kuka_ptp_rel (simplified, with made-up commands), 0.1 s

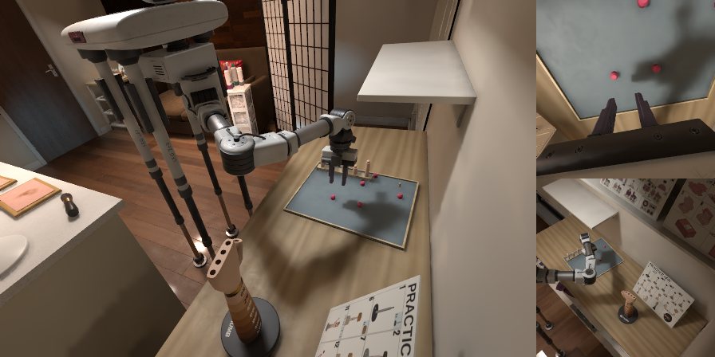R joints 32 83 -95 107 -104 96 -26, 700 140 111, 6 -17 -98, 98 19 3, 33. Torso joints 665. Base. Camera 1012 -512 680, -57 56 -60, 76 63 -14

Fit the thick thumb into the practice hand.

PTP_REL {A1 -2.91, A2 -0.87, A3 0.37, A4 -2.22, A5 0.27, A6 -0.87, A7 1.19}
